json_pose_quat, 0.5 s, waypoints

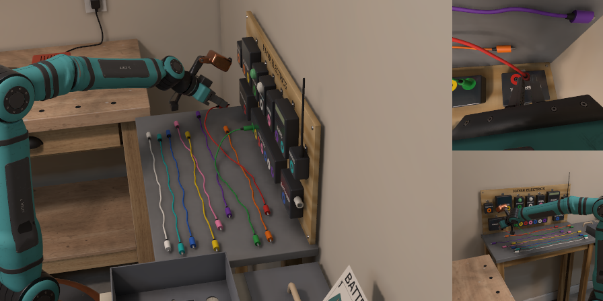R 591 531 86, 69 35 -63, -48 87 -5, 13. Camera 698 -1391 1088, -4 85 -52, 100 3 -3
{"arm": {"position": [0.591, 0.531, 0.086], "rotation": [0.420, -0.236, 0.872, 0.086], "gripper": 0.013}}

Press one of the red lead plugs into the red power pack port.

{"arm": {"position": [0.613, 0.517, 0.074], "rotation": [0.480, -0.092, 0.871, 0.049], "gripper": 0.000}}
